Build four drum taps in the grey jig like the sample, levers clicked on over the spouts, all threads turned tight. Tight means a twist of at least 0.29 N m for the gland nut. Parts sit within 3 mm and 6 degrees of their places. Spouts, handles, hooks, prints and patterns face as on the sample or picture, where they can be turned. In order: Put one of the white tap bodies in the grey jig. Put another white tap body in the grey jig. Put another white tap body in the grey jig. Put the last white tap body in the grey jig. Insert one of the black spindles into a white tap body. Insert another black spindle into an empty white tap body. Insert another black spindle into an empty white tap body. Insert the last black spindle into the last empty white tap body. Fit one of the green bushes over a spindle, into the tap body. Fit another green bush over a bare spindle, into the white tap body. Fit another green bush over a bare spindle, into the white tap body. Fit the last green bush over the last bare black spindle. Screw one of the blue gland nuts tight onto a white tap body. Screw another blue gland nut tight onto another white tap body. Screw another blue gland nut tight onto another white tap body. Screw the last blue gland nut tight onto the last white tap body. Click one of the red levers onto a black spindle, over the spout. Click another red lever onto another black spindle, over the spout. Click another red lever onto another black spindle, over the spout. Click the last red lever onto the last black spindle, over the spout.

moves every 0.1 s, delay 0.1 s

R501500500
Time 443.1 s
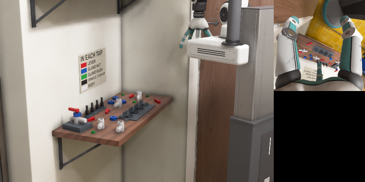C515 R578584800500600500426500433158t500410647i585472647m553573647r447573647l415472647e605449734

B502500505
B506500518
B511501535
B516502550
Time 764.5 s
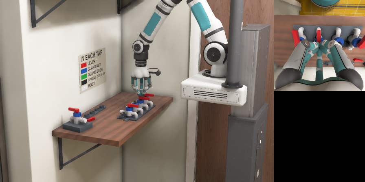C515 R503645785500600500403500476005t500488645i510496644m506508645r494508645l491496645e557503751

R501501500t500501500i499501499m499499499r501499499l501501499
Rt500499501i502500501m501502501r499501501l498500501
R502502501t500501499i498501499m498498499r501498499l502501499
R502502501t500502499
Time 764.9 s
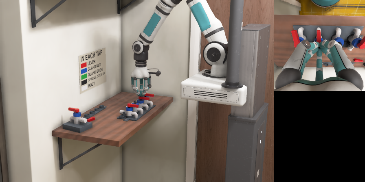C515 R502646785500600500403500476009t500487646i512496646m507509646r493510646l489496646e556504751

R501502500t500500501i501500501m500501501r500500501l500500501
Rt500501500i499501500m499499500r501498499l501500500
Rt500504498i495502497m497496497r504495497l505502497
R501501500t500509495i488504493m492490493r508490493l512504493
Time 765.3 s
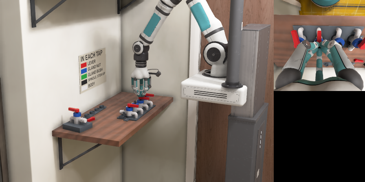C515 R503647785500600500403500476008t500488646i512496646m507509646r493509646l489496646e556504752

Rt500508496
Rt500504498i495502497m496495497r504495497l505502497
R502502500
R502504500
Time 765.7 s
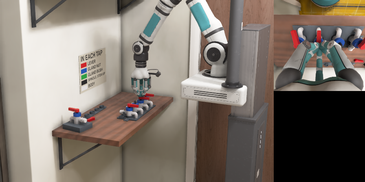C515 R502647785500600500403500476004t500490645i510497645m506508645r494508645l490497645e556504752

R502506500
R502508500
R502510500
R502511500
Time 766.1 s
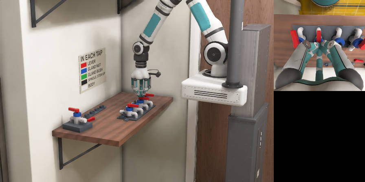C515 R502647785500600500403500476004t500489645i510497645m506508645r494508645l490497645e555504752

hold
hold
R502507501
R502504501
R502500500
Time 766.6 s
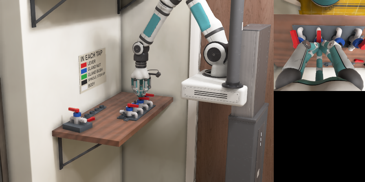C515 R502647785500600500403500476004t500489645i510497645m506508645r494508645l490497645e555504752

R503497500
R502495500
R501494500t500498501i502500502m501502501r499502501l498500502
R501496500
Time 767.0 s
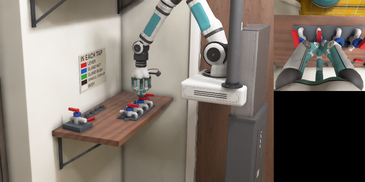C515 R503646785500600500403500476005t500489645i510497645m506508646r494508646l490497645e556504752

Rt500499501
hold
hold
R492494494500507500500t500497500i503499500m502503500r498503500l497499500
R481490487500515500500t500493500i506498500m504505500r496506500l493498500
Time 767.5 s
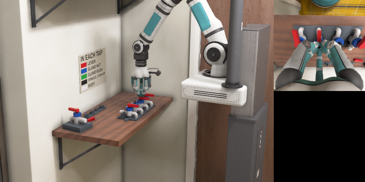C515 R502645785500600500403500477010t500487647i513496647m508511647r493510647l488496647e557503751

R472491481500523500500t500490500i509497500m506508500r494508500l490497500
R467494477500530501500t500489500i511496500m507509500r493509500l489496500
R463496474500535501500t500489500i512496500m507510500r493510500l488496500
R461497473500539500500
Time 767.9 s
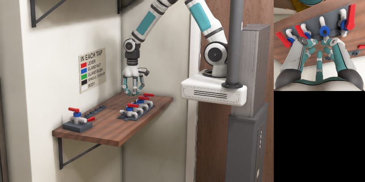C515 R489642776500600500401500514031t500476647i522493647m514518646r487519646l478493647e553504748

R462499474500541500500
R463499475500542501500r498502500
R464499475500542501500
R464500475500542501500
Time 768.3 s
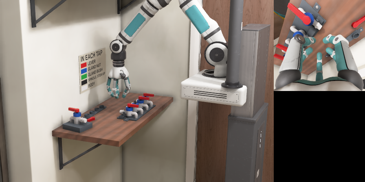C515 R472642765501600501427500568044t500470647i529491647m518524646r483524646l471491647e544508744

R464503476500542501500
R464507476500542501500
R466512477500540501500
R469518479499537501500
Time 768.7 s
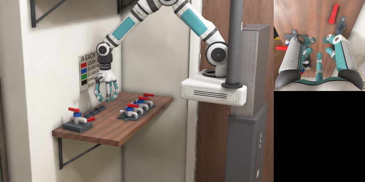C515 R456644754501600501481499598044t500470647i529491647m518524647r482524646l471491647e534515740

R476522484499532501500
R483524489500526501500
R491521493500518501500
R496516497500512501500
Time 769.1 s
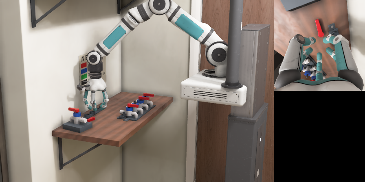C515 R446654747501600500524499597044t500470647i529491647m518524647r482524646l471491647e524525738

R499509499500507501500
R501504500500503501500
hold
hold
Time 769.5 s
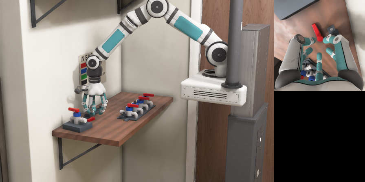C515 R445658747500600500533499594044t500470647i529491647m518524647r482524646l471491647e522528737

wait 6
R502499501
hold
hold
hold
R501503500
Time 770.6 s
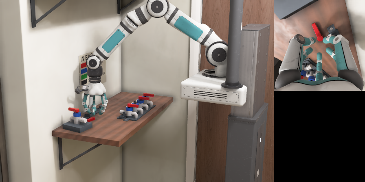C515 R445658747500600500533500595044t500470647i529491647m518524647r482524646l471491647e522528737

R501508500
R501510501
R501509501
R502506500
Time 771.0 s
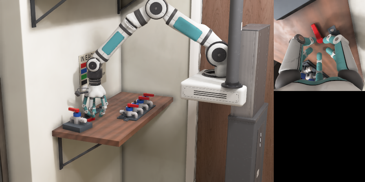C515 R445662747500600500533500595044t500470647i529491647m518524647r482524646l471491647e521530738

R502503500
hold
hold
R505499499
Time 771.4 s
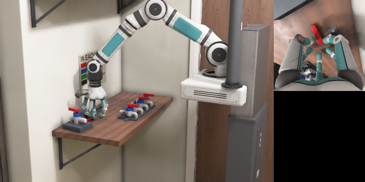C515 R445663747500600500533500595044t500470647i529491647m518524647r482524646l471491647e520531738

R509499498
R510499497
R510499498
R507498499
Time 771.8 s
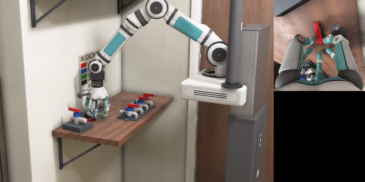C515 R448663746500600500533500594044t500470647i529491647m518524647r482524646l471491647e521530737

hold
R501495500
R501493500
R501491500
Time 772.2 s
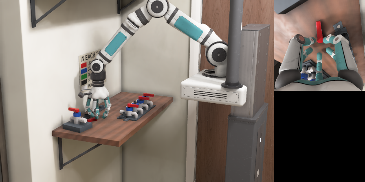C515 R449662746500600500533500594044t500470647i529491647m518524647r482524646l471491647e522528737

R500492500
R497494498500499500500
R495497497500498500500
R493498495500498500500
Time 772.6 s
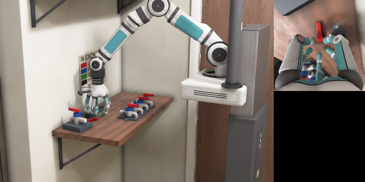C515 R448660745500600500532500595044t500470647i529491647m518524647r482524646l471491647e523527737

R492499495500498500500
R493499496500498500500
R496499498500498500500
hold
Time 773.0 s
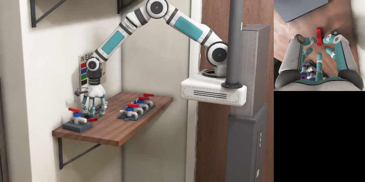C515 R445660743501600501529499596044t500470647i529491647m518524647r482524646l471491647e521529736

hold
R501499500
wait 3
R501503501500497500500
R501507501500495500500
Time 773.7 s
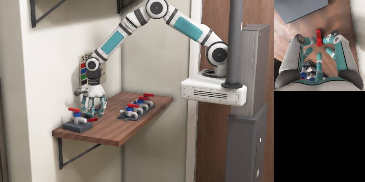C515 R444660743500600501528499596044t500470647i529491647m518524647r482524646l471491647e521530735

R501509500500495500500
R501509500
R501507500
R501505501
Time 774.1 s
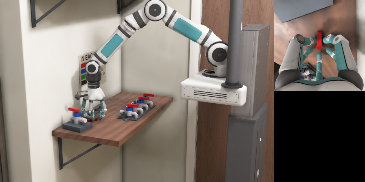C515 R444664743501600501522499597044t500470647i529491647m518524647r482524646l471491647e519532736

hold
hold
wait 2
R501500500t500504500i496501500m498497500r502498500l504501500
Rt500506500i495502500m497496500r503496500l505502500
